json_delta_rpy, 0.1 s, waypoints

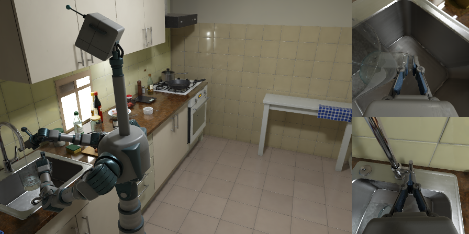R 774 -270 1018, 84 -6 -55, -8 -100 -2, 0. L 597 -220 891, 39 -63 -67, -87 -49 -5, 8. Base. Camera -389 1122 1892, 11 -91 -40, -99 -12 0

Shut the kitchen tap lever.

{"right": {"position": {"x": 14.2, "y": -2.5, "z": -2.0}}, "left": {"position": {"x": -0.8, "y": 1.6, "z": 3.0}, "rotation": {"roll": 0.3, "pitch": -0.6, "yaw": 0.0}, "grip": 0.00}, "base": {"forward": 0.0, "left": 0.4, "turn_left": 0.0}}
